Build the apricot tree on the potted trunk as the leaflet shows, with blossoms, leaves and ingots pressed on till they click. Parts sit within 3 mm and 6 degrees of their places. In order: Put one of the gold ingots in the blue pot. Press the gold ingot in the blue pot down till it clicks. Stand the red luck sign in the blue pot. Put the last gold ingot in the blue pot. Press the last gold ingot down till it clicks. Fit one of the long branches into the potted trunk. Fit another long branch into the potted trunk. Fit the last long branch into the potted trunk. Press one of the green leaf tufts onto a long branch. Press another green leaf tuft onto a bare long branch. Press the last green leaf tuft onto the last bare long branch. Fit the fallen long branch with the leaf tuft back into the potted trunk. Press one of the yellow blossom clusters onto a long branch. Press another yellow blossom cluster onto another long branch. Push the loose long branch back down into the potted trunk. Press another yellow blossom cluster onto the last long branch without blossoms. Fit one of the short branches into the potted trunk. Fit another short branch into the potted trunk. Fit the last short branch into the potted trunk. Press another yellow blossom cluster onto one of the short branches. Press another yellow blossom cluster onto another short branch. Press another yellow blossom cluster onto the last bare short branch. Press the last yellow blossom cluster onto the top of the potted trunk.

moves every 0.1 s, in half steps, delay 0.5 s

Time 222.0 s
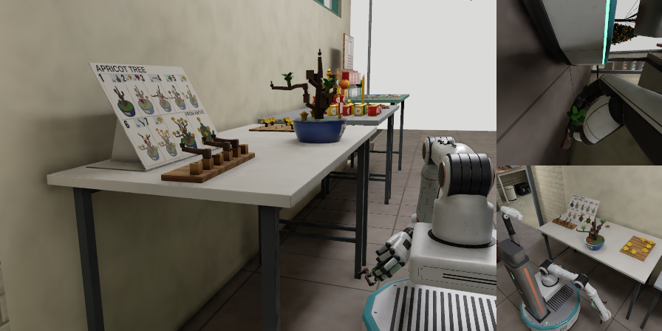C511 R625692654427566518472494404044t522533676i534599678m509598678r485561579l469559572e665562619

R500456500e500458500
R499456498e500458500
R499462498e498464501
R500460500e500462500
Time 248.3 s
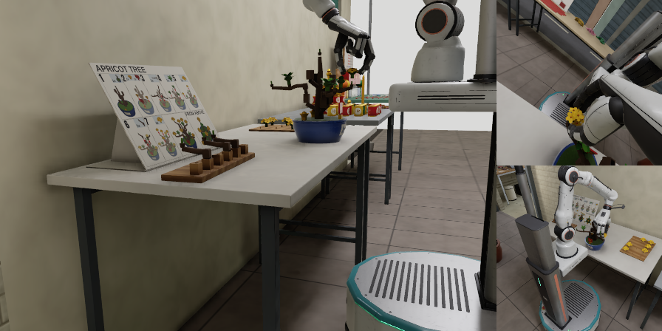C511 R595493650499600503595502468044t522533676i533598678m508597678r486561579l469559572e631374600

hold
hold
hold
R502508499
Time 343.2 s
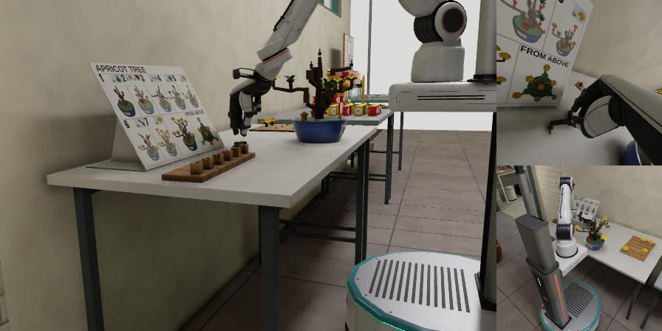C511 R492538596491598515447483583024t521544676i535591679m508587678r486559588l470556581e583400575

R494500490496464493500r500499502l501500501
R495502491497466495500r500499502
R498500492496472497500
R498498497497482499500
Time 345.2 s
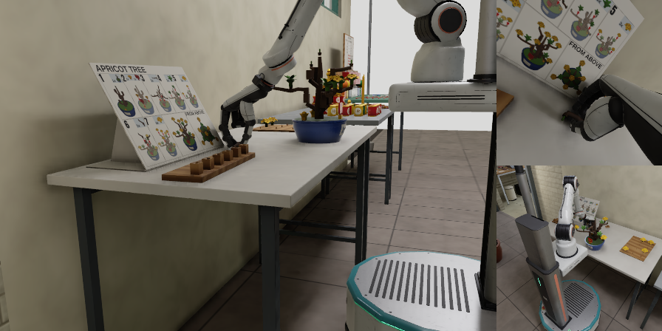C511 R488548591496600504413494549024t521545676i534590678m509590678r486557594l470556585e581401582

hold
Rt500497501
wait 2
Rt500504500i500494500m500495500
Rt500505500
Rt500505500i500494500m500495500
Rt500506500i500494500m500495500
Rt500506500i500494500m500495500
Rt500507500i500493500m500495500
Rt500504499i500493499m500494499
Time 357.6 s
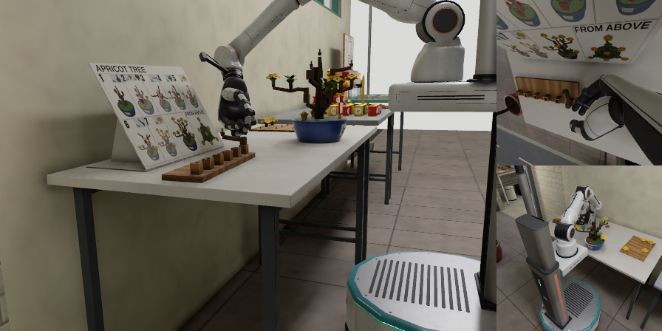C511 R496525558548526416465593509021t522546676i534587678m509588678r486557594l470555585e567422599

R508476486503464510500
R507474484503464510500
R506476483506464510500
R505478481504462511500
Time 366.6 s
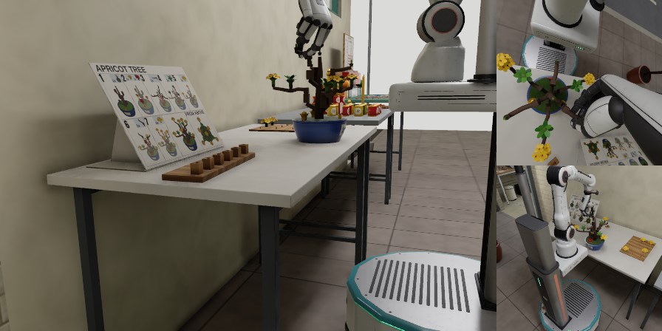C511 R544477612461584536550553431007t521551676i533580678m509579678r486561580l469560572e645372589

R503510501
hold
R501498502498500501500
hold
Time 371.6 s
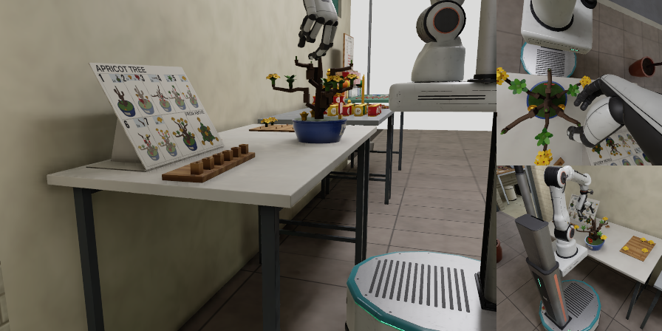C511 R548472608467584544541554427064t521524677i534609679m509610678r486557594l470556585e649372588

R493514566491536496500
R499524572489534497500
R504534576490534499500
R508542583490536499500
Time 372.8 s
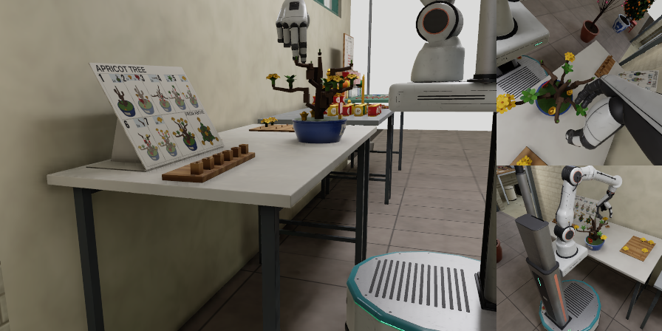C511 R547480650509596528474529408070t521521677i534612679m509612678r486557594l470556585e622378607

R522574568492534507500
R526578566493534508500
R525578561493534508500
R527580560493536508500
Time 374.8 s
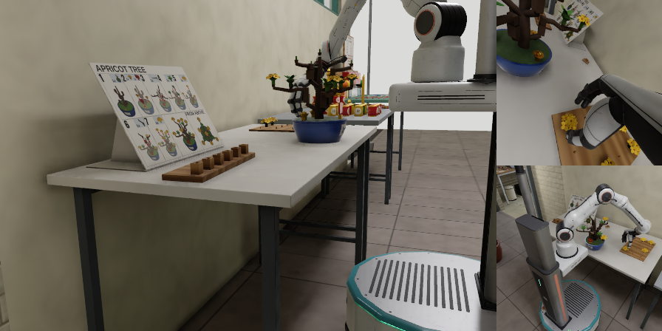C511 R561533698503600493409500459066t521523677i534610679m509611678r486557594l470556585e619404650

R501510497t500499500i500493500m500495500
R501506497i500499499m500495500
Rm500495500
Rt500502500i500497500m500499500
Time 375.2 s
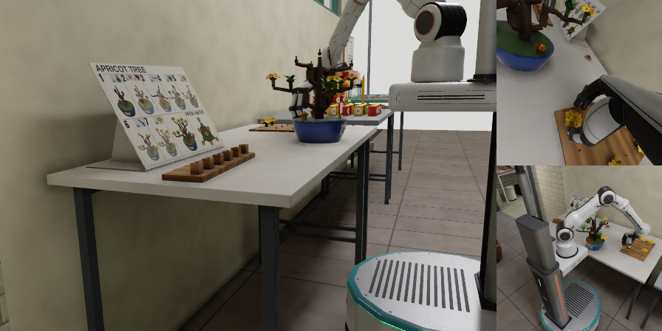C511 R562541699503600493409500459051t521530677i534601679m509604678r486557594l470556585e618407653

Rt500507499i499494500m500499499r500500499l500500499
Rt501512498i499492499m500497498r500500496l500500496
Rt501515497i499492498m500494498l501500496
Rr500500496l501501496
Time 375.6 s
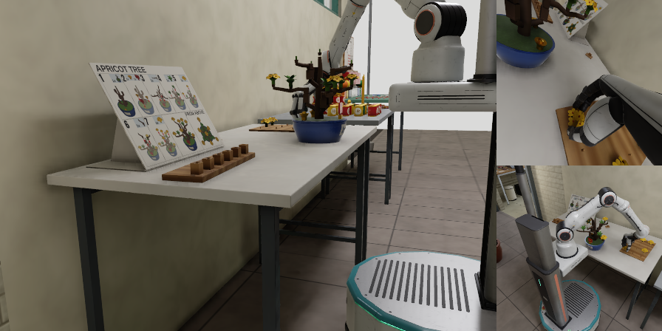C511 R562543698503600494409500459048t521529677i534597678m509598678r486557594l470556585e618408653

Ri499491498r500500496l501501496
Rm500494498r500500496
Rr500501496l500501497
R501498497r500501496l500501497
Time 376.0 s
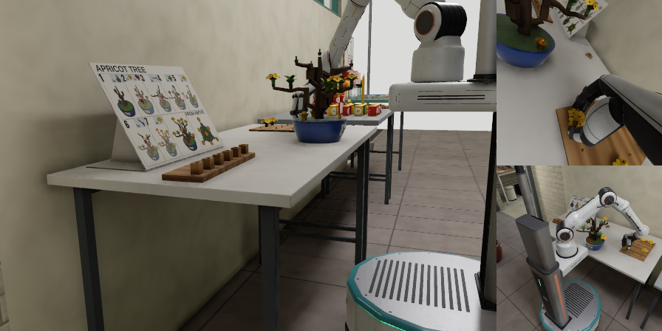C511 R562543698503600494409500459045t521530677i534595679m509598678r486557591l470556582e618408653

hold
Rr499501496l500501497
hold
hold
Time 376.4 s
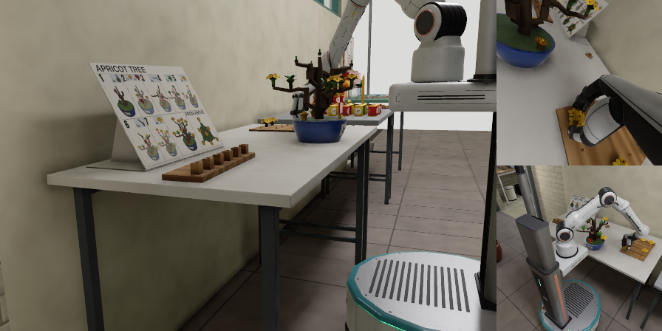C511 R562543699503600494409500459044t521531676i534595679m509598678r486557586l470557578e618408653

R501480497t502521496i498488497m499491498r500502499
R501460497t502528493i498484495m499487496
R506440490500498500500t503529493r500502499l500501499
R513428481500494500500t503530493
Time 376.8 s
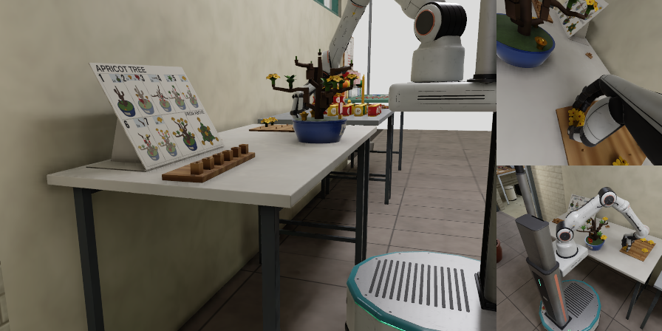C511 R562543698503600494409500459044t521531676i534595679m509598678r486559581l469559574e618408653

R520412470500490500500
R529406458498488501500
R534404451497484499500
R536408445499482498500
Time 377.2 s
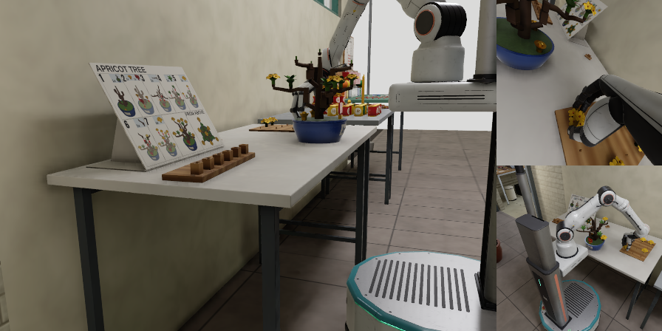C511 R562538698503600494409500459043t521531676i534594678m509597678r486560580l469559573e619403650

R536412438499480498500
R538416433496478497500
R538422426496476497500
R535430420496474497500
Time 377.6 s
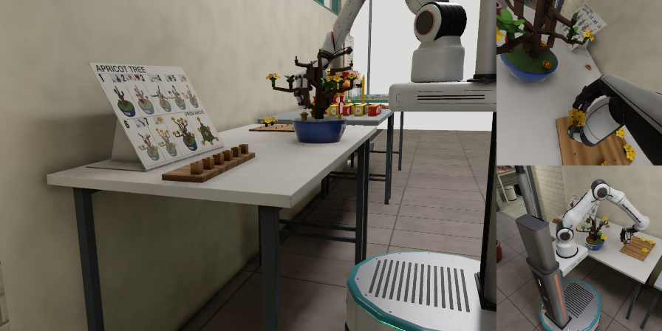C511 R567519691502600495412500452043t521531677i535594678m509597678r486561580l469560573e625391638

R532434413496472497500
R525440410496470497500
R520440406496468497500
R513442405496470497500
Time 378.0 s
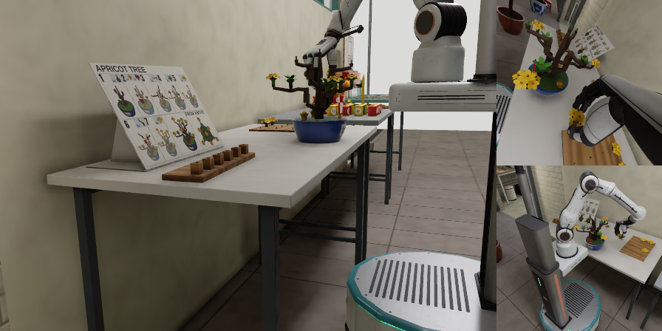C511 R575500678503600497421501439043t521531677i535594678m509597678r486561580l469560573e632380622

R510450400496468497500
R508458397496468497500
R507464395496468497500
R507468395496468500500
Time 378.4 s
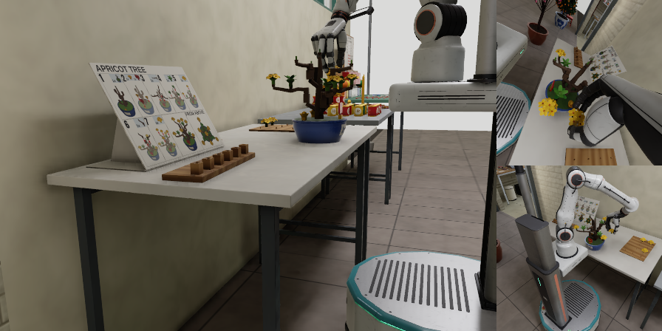C511 R581486658503600499436501423043t521531677i535594678m509597678r486561580l469560573e638374604

R509472401496470500500
R508474413495474498500
R506480437495480498500
R503488464497488499500
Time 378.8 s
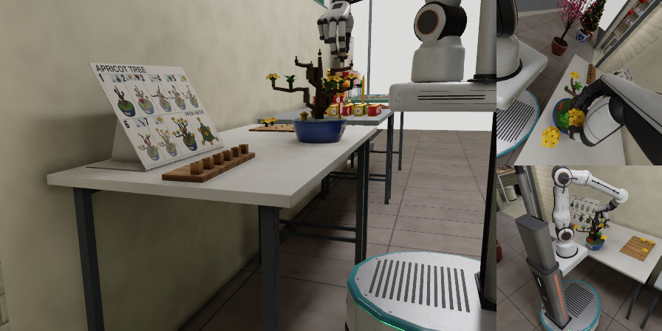C511 R583476636504600501456502410043t521531677i535594678m509597678r486561580l469560573e646372588

R502494483i497484496r499501499
hold
R500500500496500500500
hold
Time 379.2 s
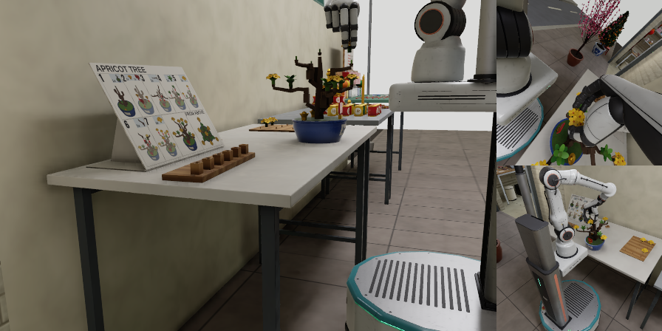C511 R585470616504600501476502403043t521531677i535594678m509597678r486561580l469560573e655373579

hold
hold
hold
R501500502
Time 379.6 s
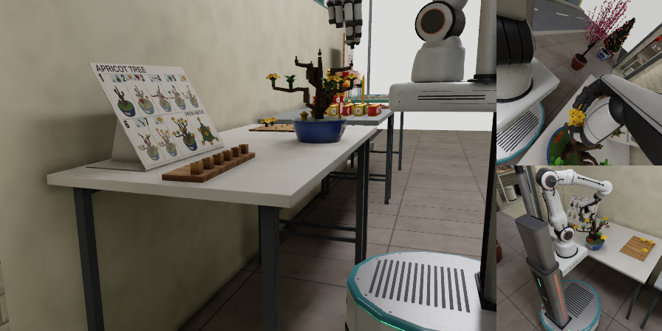C511 R585469613504600501479502402043t521531677i534594679m509597678r485561579l469560572e656373579

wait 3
R501512502502504503500
R504524503505506509500
R505528502506508510500
R505526502504508511500
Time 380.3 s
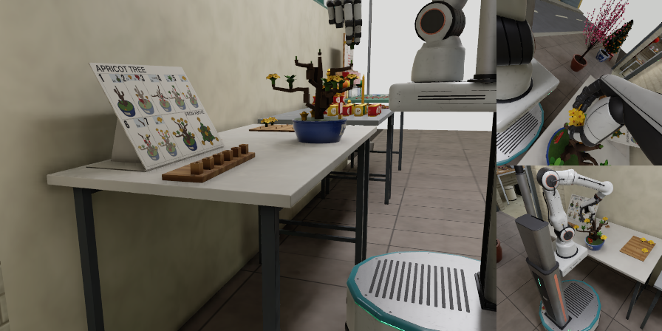C511 R585469613504600500480501402043t521531677i534594679m509597678r485561579l469560572e655373579

R503520501
R501514502
R500514500
R500514500
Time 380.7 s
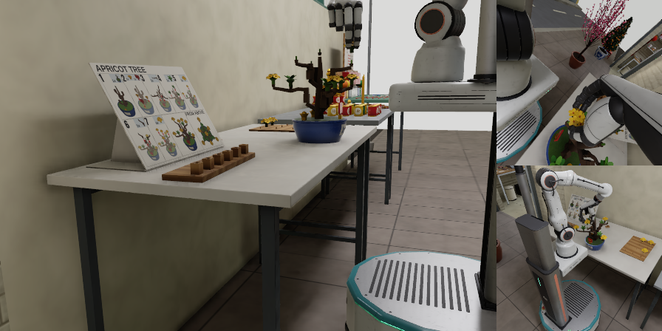C511 R585473613499600502475502403043t521531677i534594679m509597678r485561579l469560572e657374577

R500510500
hold
hold
hold
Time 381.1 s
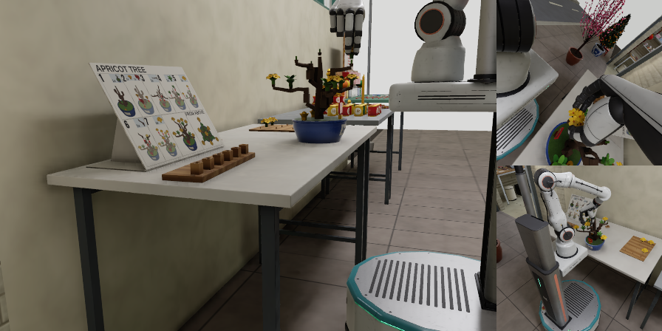C511 R586477613496600503474502404043t521531677i534594679m509597678r485561579l469560572e658374576

R501508502
R501518502
R500522500t504529493i497483495
R500520500
R498520501
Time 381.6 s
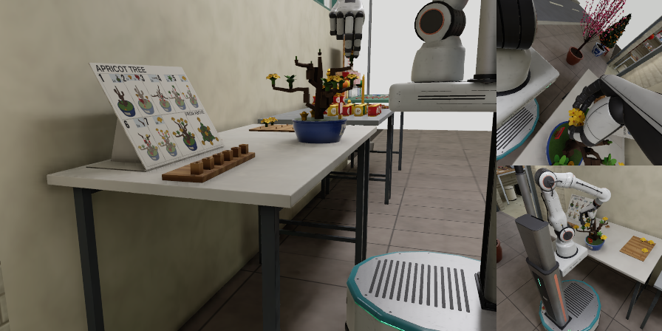C511 R585479613496600503474502404043t521531677i534594679m509597678r485561579l469560572e657374577

R497514504t501529493i498484496
R496504505
R496496505
R497496504
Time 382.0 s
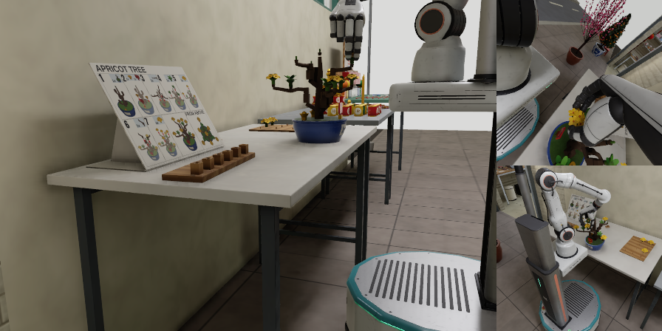C511 R586481613496600503473502404043t522531677i534594678m509596677r485561579l469560572e656373577

hold
hold
Rt501515497i499492498m500493498
Rt501500500i500499500m500499500
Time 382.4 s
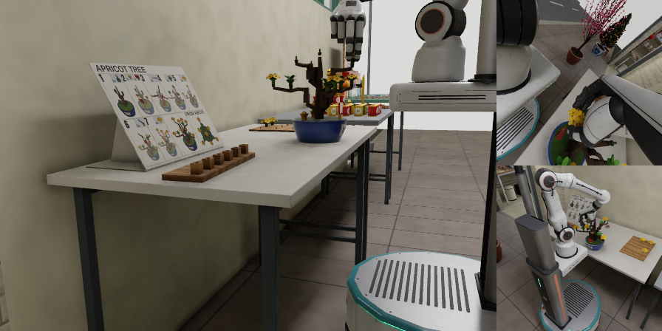C511 R586481613496600503474502404043t523531677i534594679m509596677r485561579l469560572e657374577

Rt500499500i500501500m500501500
Rt500499500i500502500m500502500
Rt500499500i500502500m500502500
Rt500498500i500503500m500503500
Rt499492500i499512499m500508500r500497504l501497503
Rt499494500m500508500r501496505l500498504
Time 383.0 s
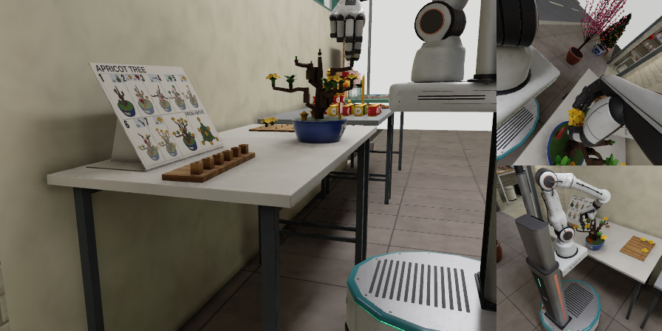C511 R586481613496600503474502404047t523529677i535596679m509598678r485561579l469560572e657374577

Rt499498500i499508499r500497510l501497508
Rt499502500i500501500l501499505
Rr500499505
Rr500500503l501500502
Rt500501500r500500503l501500502
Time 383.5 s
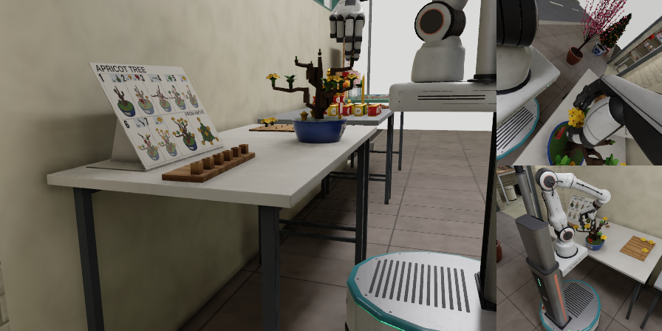C511 R586481613496600503474502404062t522523677i534606678m509606678r486558583l469557575e656374577

Rr500500503l500500502
Rr500500502l500500503
R500490500t500496500i500505500m500505500
R500474500
R499460503t500496500l501499501
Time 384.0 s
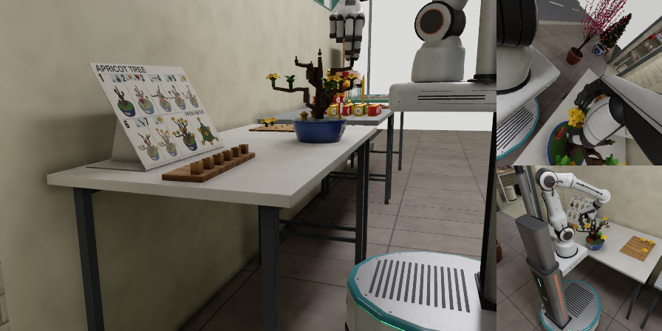C511 R586481613496600503474502404062t521525677i534608678m509608678r486557591l469556581e656374577

R495454507500502500500
R486454524500506500500
R476452548499512498500
R470460570498522497500
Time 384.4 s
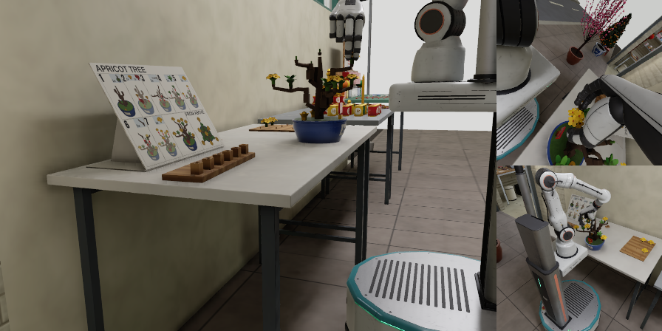C511 R586479613496600503474502404066t521523677i534610678m509610678r486557594l469556584e657374576

R465474589498530497500
R464490596501534497500
R465502600502536499500
R464512599502536499500
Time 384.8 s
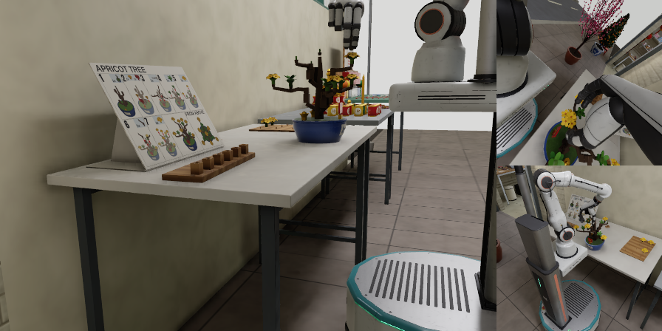C511 R583469617495600504471502404070t521521677i534612678m509612678r486557594l470555585e656374577

R464520596502536499500
R463526594503536501500
R463532594503538501500
R461538591503538501500
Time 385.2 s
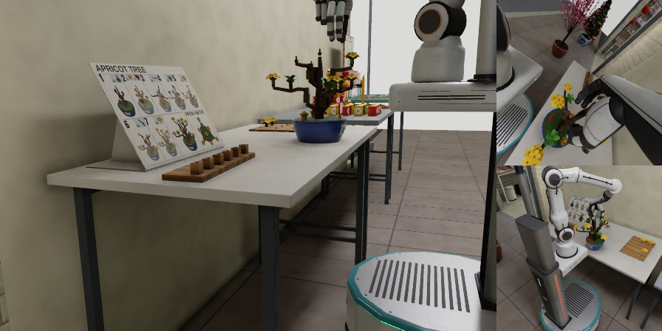C511 R575464639499600502447501415070t521521677i534612678m509612678r486557594l470555585e646372588

R461544591503538501500
R461548589504536503500
R461552586504536503500
R462552583504536503500
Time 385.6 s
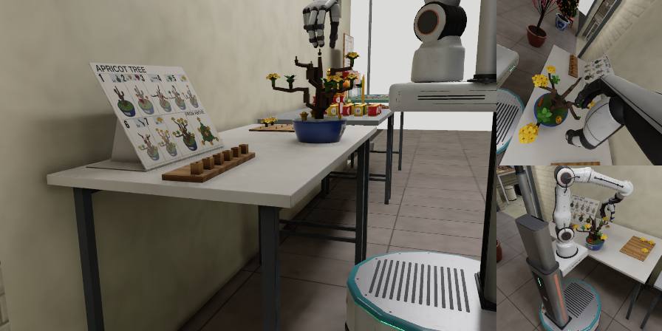C511 R567469659502600500425501433070t521521677i534612678m509612678r486557594l470555585e638374602

R462554583504538503500
R465556584504538503500
R467556583502536503500
R467554583502536503500
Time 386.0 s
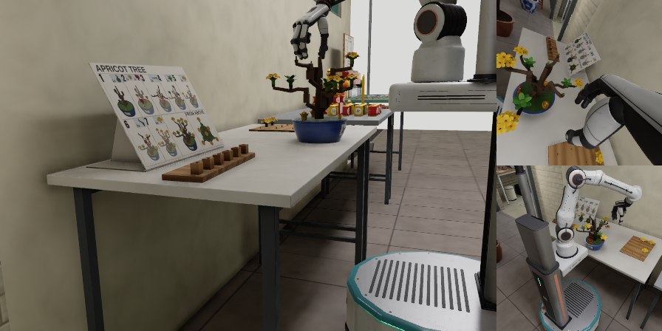C511 R559478677503600499412502453071t521521677i534612678m509612678r486557594l470555585e631378615

R467556583504538503500
R468556582504538503500
R470556581504536503500
R469558584504538503500
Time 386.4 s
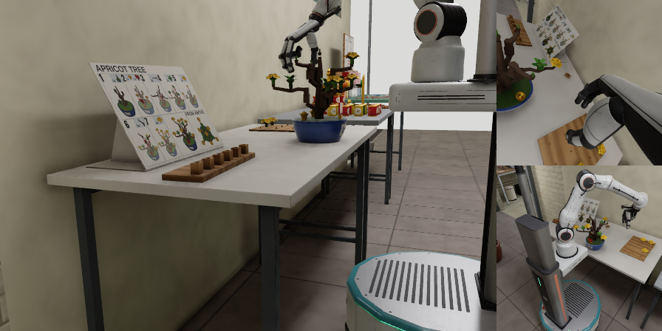C511 R550490695503600497402502480071t521521677i534612678m509612678r486557594l470555585e625385628

R468558582504538503500
R469556579504536503500
R469558579504538503500
R469558579504538503500
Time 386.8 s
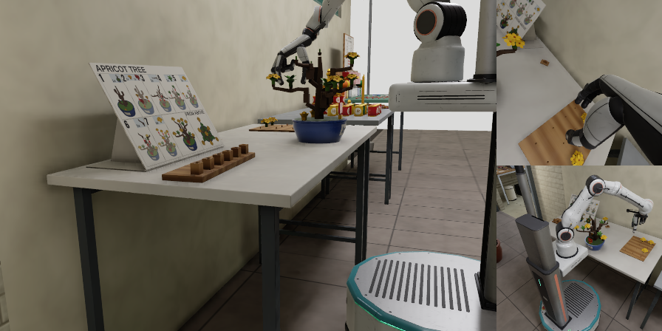C511 R543502714501600494400502507071t521521677i534612678m509612678r486557594l470555585e619394640

R467558580504538503500
R469554575504534503500
R473550566505530502500
R478540551505526502500
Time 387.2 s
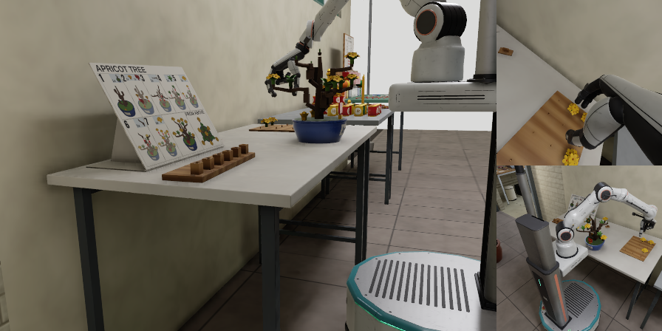C511 R535517734499600493408502538071t521521677i534612678m509612678r486557594l470555585e613407650

R484526532505516502500
R491512517505508502500
R497504506
R500500500
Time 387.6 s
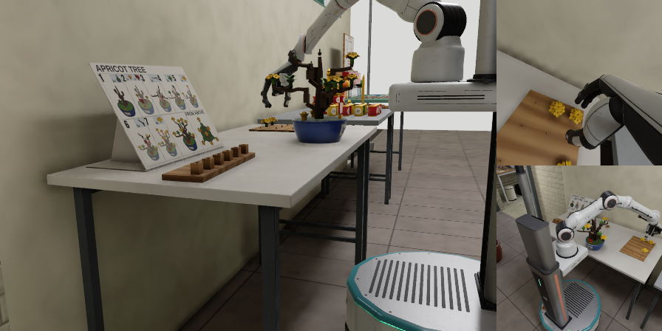C511 R529527749497600492419502558071t521521677i534612678m509612678r486557594l470555585e607423658

hold
hold
hold
hold
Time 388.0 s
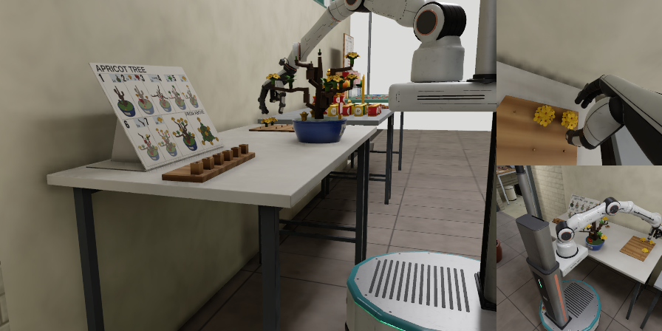C511 R526533756496600494425501567071t521521677i534612678m509612678r486557594l470555585e605428660

R500496496
hold
hold
hold
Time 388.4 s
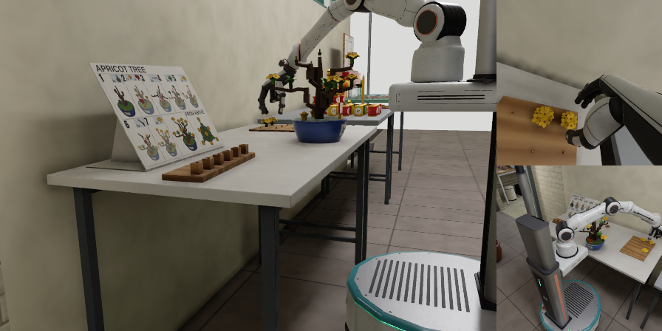C511 R526533756496600495425500567071t521521677i534612678m509612678r486557594l470555585e605428660

R500514496t500506500i500495500m500495500
R499530494
R499536494t500506500i500495500m500495500
R498528497501500502500t500505500i500495500m500495500
R499520498i500495500m500495500
R501516497t500504500i500495500m500495500
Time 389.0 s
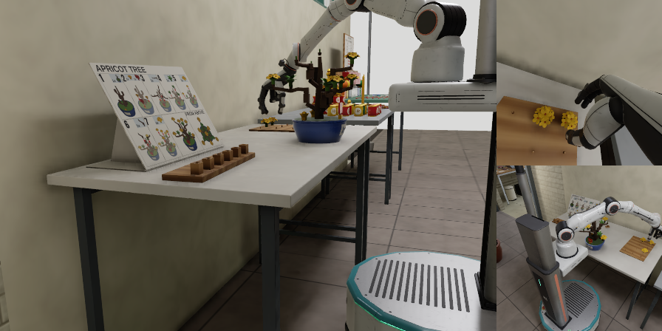C511 R525533756496600495425500567070t521521677i534612678m509612678r486557594l470555585e604428660

R502508499t500504500i500495500m500495500
R502504499t500505500i500495500m500495500
Rt500499500i500495500m500495500
Ri500495500m500501500
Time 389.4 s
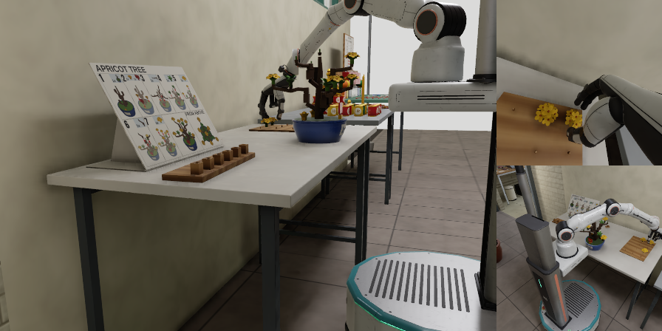C511 R525541755496600495425500566054t522529677i534604678m509604678r486557594l470555585e604432661

R501498497t500506499i500498500m500498500l500500499
Rt501513498i499498499m500497499r500501496l500501497
Rt501517497i499496499m500494498r500500496l501501496
Rt501514498r500500496l501501496
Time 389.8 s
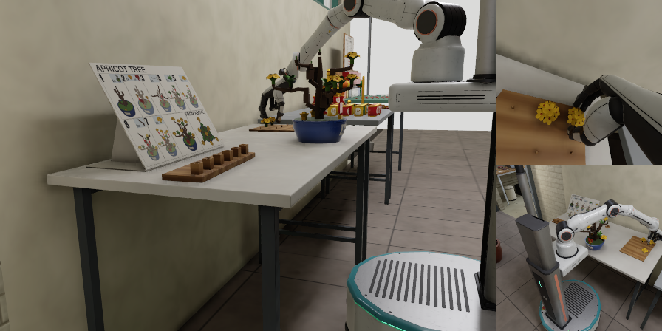C511 R525543755495600495425500567048t522531677i534599678m509600678r486557594l470555585e603433661

R501494497t501517496i499492498m500492497r500500496l501501496
R501480497t502525494i499488497m499487496r500500496
R501462497t502528493i498486497m499486496r500501496l501501497
R503442489500504500500t502528493i498486497r500501496l500501497
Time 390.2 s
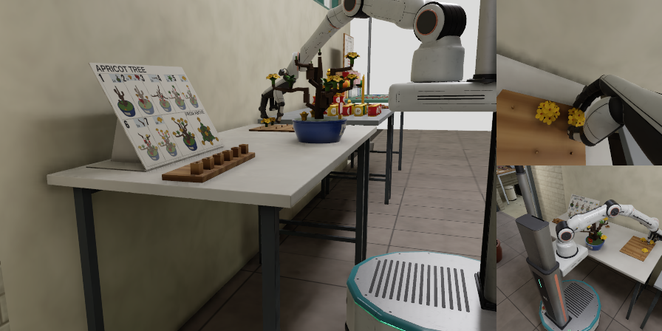C511 R525543755495600495425500567046t522532677i534598678m509599678r486557591l470556583e603433661

R504428475500506500500r500501496l500501497
R507416455499510498500m500486495r500501496l500501497
R511412439499514498500
R515414429499518498500r499502498l500501498
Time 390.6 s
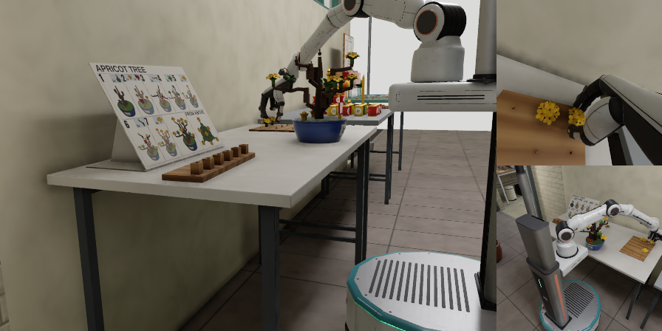C511 R525540755495600495425500567044t522533677i534598678m509599678r486557587l470557578e604430660

R519418423498518497500
R520424418498518497500
R524430416498518497500r500502498l500500499
R527434409496518497500
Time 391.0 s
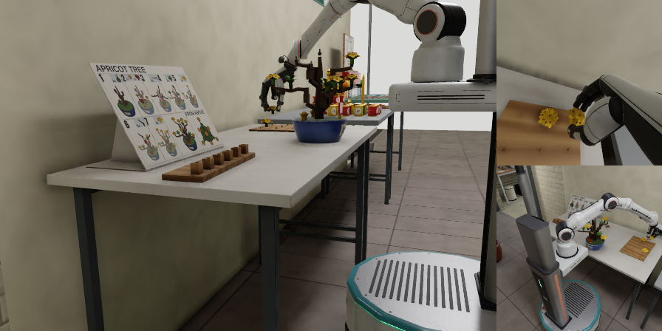C511 R526525748494600495430499571044t521533677i534597678m508599678r486558582l469558574e606412651

R530438407495518496500
R532444406497518495500
R534446405497518495500
R535450407495516496500
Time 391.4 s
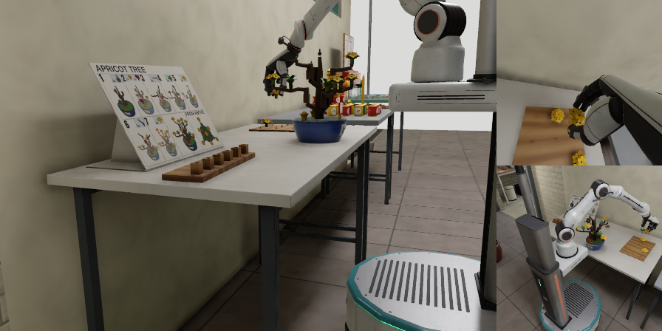C511 R530508732493600496441499581044t521533677i534597678m509599678r486560580l469559573e612393635

R533452408496516497500
R534452405496518497500
R535452402497518495500
R533454403497516495500
